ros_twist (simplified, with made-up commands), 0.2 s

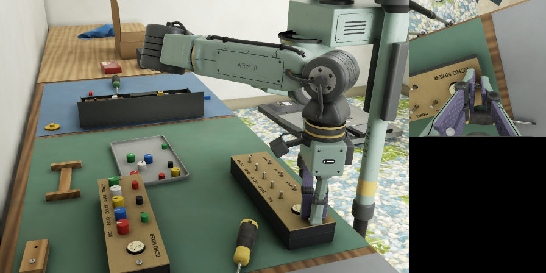R 384 348 67, 0 0 -100, 31 95 0, 8. Base. Camera 754 891 487, -27 -88 -40, -95 30 -1

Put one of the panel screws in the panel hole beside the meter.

twist: {linear: {x: 0.007, y: 0.012, z: 0.000}, angular: {x: 0.02, y: -0.01, z: -2.11}}
gripper: {position: 0.000}
cmd_vel: {linear: {x: 0.000, y: 0.000}, angular: {z: 0.00}}
